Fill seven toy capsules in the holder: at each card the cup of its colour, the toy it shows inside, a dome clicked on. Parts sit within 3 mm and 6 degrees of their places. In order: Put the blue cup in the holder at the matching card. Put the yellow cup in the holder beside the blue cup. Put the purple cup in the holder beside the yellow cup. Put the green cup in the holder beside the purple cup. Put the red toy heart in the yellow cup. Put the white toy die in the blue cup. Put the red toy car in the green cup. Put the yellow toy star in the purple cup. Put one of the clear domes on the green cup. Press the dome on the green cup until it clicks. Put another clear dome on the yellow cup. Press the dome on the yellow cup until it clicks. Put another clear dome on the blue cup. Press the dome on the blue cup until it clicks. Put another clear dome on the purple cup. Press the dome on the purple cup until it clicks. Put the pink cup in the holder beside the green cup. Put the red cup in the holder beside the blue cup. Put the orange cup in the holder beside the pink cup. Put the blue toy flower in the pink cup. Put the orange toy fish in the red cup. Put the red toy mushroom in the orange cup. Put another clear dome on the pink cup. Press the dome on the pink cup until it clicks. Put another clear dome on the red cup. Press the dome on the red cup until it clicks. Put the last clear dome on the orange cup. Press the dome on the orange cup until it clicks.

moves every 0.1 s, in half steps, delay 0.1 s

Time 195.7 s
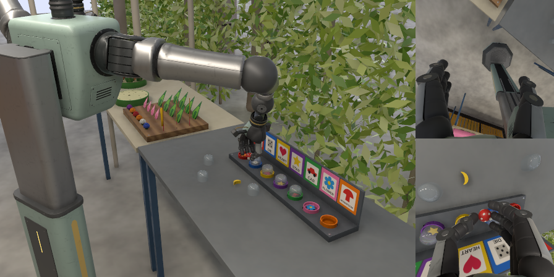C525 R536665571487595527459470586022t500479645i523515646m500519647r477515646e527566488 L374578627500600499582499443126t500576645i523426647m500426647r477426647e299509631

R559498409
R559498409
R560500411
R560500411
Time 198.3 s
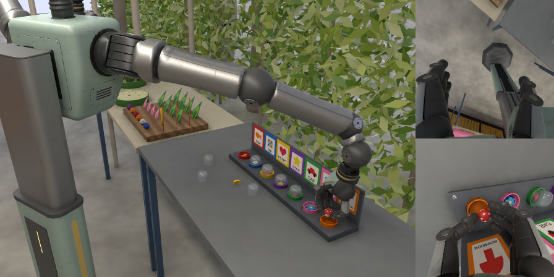C525 R588676496487596526459471586022t500479645i523515646m500519647r477515646e526575488 L374578627500600499582499443126t500576645i523426647m500426647r477426647e299508631

R499522498m500498499
R497512499t500501500m500499500
Rt500499500m500501500
Ri500501500r500501500
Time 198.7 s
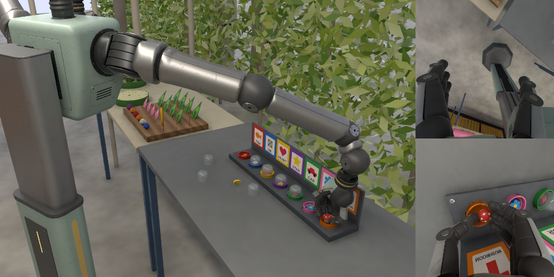C525 R588681496487596526459471586022t500480645i523515646m500519647r477515646e525579490 L374578627500600499582499443126t500576645i523426647m500426647r477426647e299508631

Rt500498500i500502500m500501500r500502500
Rm500501500
R499498498i500502500r500502500
R499494498
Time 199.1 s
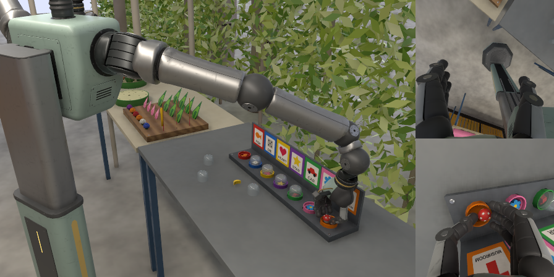C525 R588681496487596526459471586024t500478645i523516646m500520647r477516646e525579490 L374578627500600499582499443126t500576645i523426647m500426647r477426647e299508631

R499490498t500502500i500500501m500497500r500499501
R497492502492500496500t500502499i500501500m500498499r500501500
R495494503482500491500t500503499i500499500m500498499r500499500
R495492503476500490500t500503500i500499500m500497500
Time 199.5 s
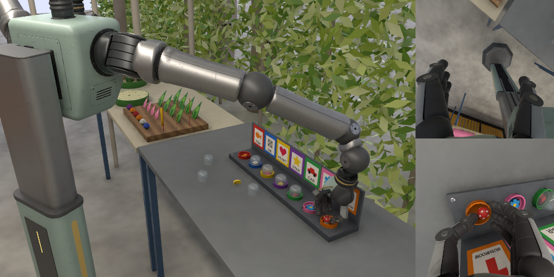C525 R588679496488596524459473587023t500479645i523517646m500519647r477517647e526576488 L374578627500600499582499443126t500576645i523426647m500426647r477426647e299508631

R495492503478500489500t500502500m500499500
R498494504487500492500m500499500r500499500
Rt500502500m500499500
hold
